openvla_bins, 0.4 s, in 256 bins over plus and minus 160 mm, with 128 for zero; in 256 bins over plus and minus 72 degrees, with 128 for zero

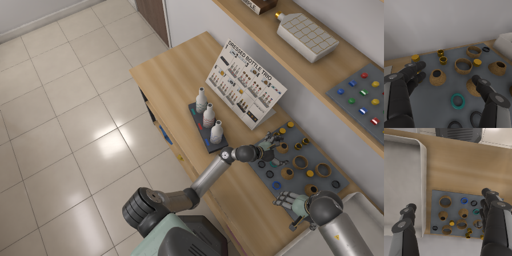R 389 317 854, 3 43 90, -71 -63 32, 126, tips 0 -75 145, 23 74 147, 0 74 147, -23 74 147. L 429 108 1089, 86 -1 51, 23 90 -37, 93, tips 0 58 145, 23 -51 146, 0 -52 146, -23 -103 129. Base. Camera 1155, -3 -43 -90

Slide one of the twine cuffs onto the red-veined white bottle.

128 128 128 128 128 128 255 128 128 128 128 128 128 128 128 128 128 128 128 210 149 102 128 129 142 161 128 124 128 128 135 128 128 136 128 128 130 129 128 128 128
